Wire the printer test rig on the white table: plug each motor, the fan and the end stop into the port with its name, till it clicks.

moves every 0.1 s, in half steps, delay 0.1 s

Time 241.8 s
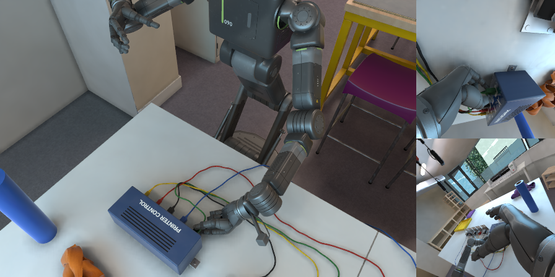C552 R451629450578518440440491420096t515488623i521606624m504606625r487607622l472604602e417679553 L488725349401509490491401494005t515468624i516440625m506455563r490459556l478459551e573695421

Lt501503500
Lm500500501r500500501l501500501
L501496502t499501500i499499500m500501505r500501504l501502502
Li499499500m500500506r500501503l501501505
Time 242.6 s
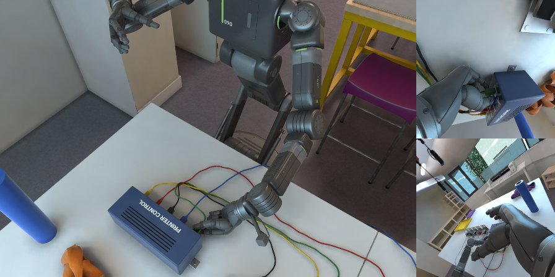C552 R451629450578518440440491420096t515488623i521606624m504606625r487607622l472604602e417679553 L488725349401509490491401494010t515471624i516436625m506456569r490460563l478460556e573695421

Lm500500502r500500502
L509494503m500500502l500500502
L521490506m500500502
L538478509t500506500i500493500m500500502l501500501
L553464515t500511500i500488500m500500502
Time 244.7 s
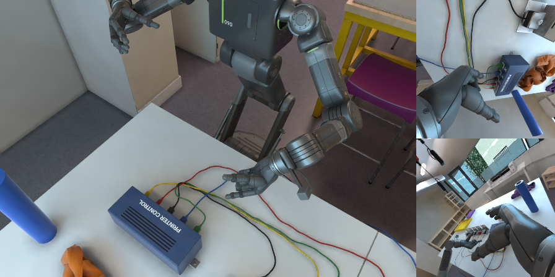C552 R451629450578518440440491420096t515488623i521606624m504606625r487607622l472604602e417680553 L509689362401509490491401494070t515513623i515399625m507456574r490460566l479460559e600690422

hold
hold
hold
hold
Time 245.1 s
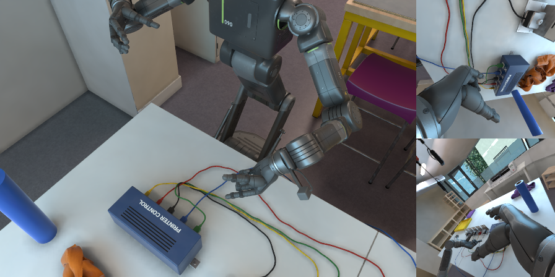C552 R451629450578518440440491420096t515488623i521606624m504606625r487607622l472604602e417680553 L509689362401509490492401494070t515513623i515399625m507456574r490460566l479460559e600690422

hold
hold
hold
hold
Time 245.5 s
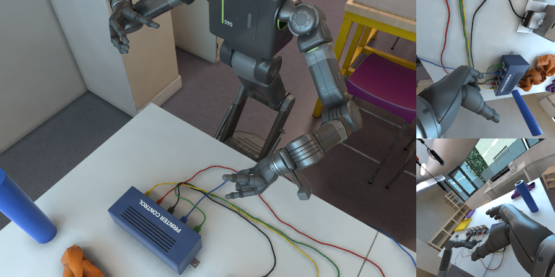C552 R451629450578518440440491420096t515488623i521606624m504606625r487607622l472604602e417680553 L509689362401509490492401494070t515513623i515399625m507456574r490460566l479460559e600690422

done
